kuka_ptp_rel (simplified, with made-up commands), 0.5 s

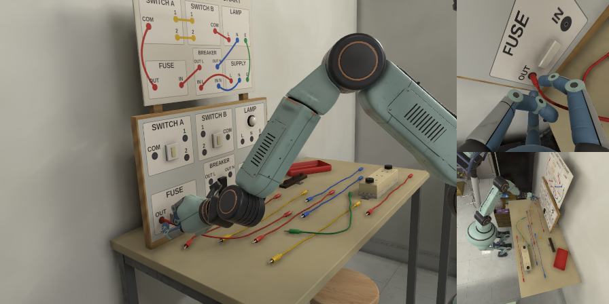R joints -37 27 109 51 -51 147, 593 283 77, 94 0 -34, -34 0 -94, 28, tips 0 28 100, 18 9 143, -15 10 143. Torso joints 92. Base. Camera -84 804 425, 65 -73 -21, -75 -66 -6

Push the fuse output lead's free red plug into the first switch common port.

PTP_REL {A1 -0.10, A2 -0.14, A3 0.05, A4 0.16, A5 -0.01, A6 -0.15}
GRIP(26.2)
SET_thumb({thumb_x 0.0, thumb_y 1.1, thumb_z 2.1})
SET_index({index_x -1.1, index_y -1.1, index_z 1.7})
SET_middle({middle_x -0.2, middle_y -0.3, middle_z 1.7})
